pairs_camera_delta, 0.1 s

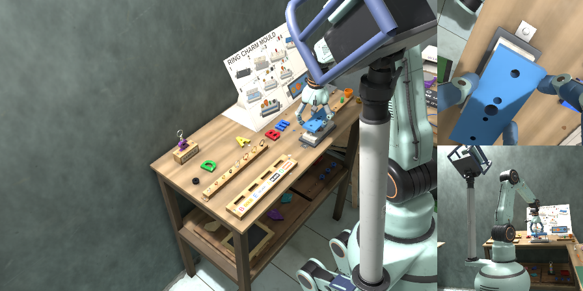R 341 -94 1308, 10 73 67, -72 -41 55, 64, tips 0 -43 147, 33 20 146, -33 20 146. Base. Camera 923, -9 -73 -68

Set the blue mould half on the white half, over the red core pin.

position x=+2 y=+1 z=+0 rotation rx=-0.1 ry=+0.1 rz=-0.1 grip=-15 thumb thumb_x=+0 thumb_y=+13 thumb_z=-3 index index_x=-6 index_y=-7 index_z=-2 middle middle_x=+6 middle_y=-7 middle_z=-2 | base forward=+0 left=+0 turn_left=+0.0
